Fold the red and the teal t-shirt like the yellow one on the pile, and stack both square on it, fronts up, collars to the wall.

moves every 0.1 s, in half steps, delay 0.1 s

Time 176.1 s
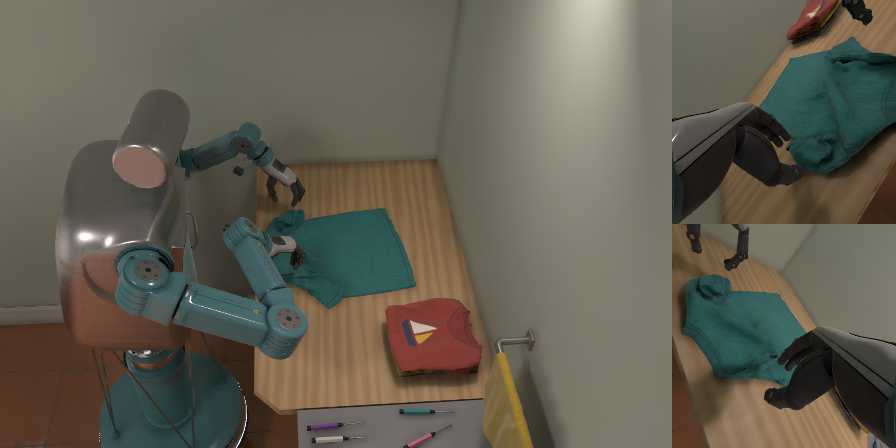C545 R473837549504600500586496552042t515518624i521576625m504575625e476796466 L468841623500600499402501522042t515482624i521425625m504425625e386829643

R556488451501504503500 L524484539502494501500
R558492450501504503500e493474436 L523484541502494501500t501501500i500499500m500499500
R559494449499504502500 L524486539500494500500
R559494449499504502500 L524490539501494498500
R557496449501504503500 L522492538501494498500
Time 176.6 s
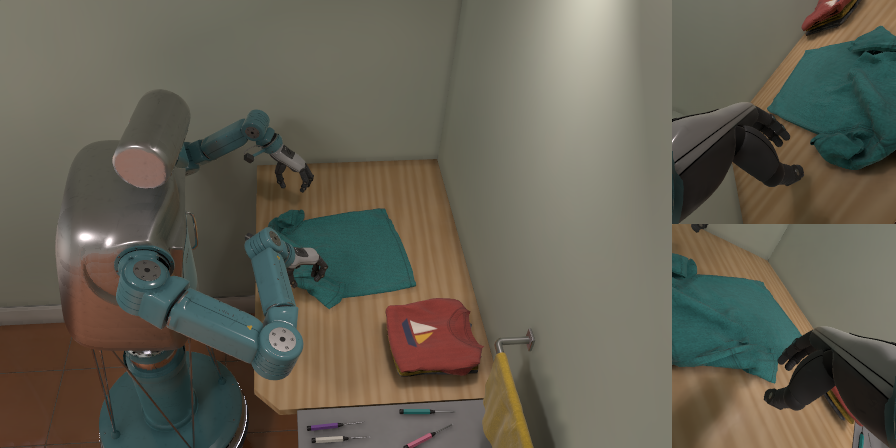C545 R488835537502600500587498549043t515518624i521576625m504576625e474790450 L475837633500600500401500517044t515482624i521424625m504424625e391826647

R555498453t500499500i500501500 L521494535500496500500
R552498458499502502500 L519496532500496500500
R537498471499502502500 L514498524
R515500486
R503500495
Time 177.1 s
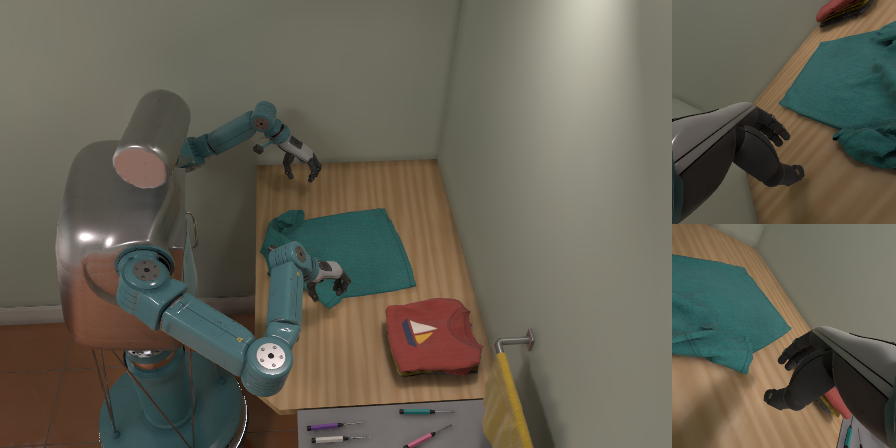C545 R500834526500600500588500547044t515517624i521577625m504576625e470788441 L479836641500600500401500513044t515483624i521424625m504423625e394824649

R500500500
hold
R499500502
R498500508500496500500 L499500495500506500500
R498500515500490500500 L497500489500510500500
R499500518500486500500 L496500486500514500500
